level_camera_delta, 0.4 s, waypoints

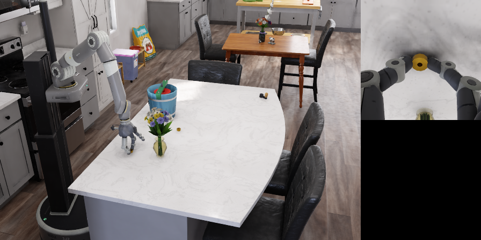R -318 1210 1981, 9 100 -4, 36 0 93, 21, tips 0 -25 175, 30 116 165, 0 19 177, -30 118 163. Base. Camera 1234, -1 46 89, 100 1 0

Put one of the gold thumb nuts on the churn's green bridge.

R500499501501500500485t500511496i500494504m500486495r500487509 B500500500
